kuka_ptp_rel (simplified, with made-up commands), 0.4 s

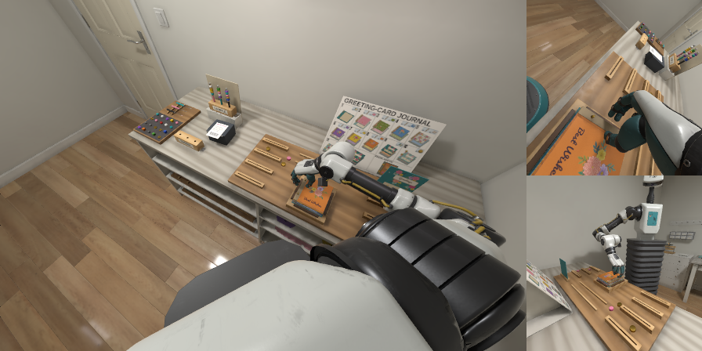R joints -20 56 120 57 -59 -13, 342 -351 109, -9 -8 -99, 80 58 -12, 27, tips 15 26 124, 24 68 125, 6 67 125, -10 40 64, -21 39 59. Torso joints 441. Base. Head -25 55. Camera 56 -36 733, 52 -24 -82, -42 -91 0

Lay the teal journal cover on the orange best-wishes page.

PTP_REL {A1 9.03, A2 -0.18, A3 -12.06, A4 8.81, A5 7.22, A6 4.81}
GRIP(26.2)
SET_ring({ring_x 0.0, ring_y 0.1, ring_z 0.9})
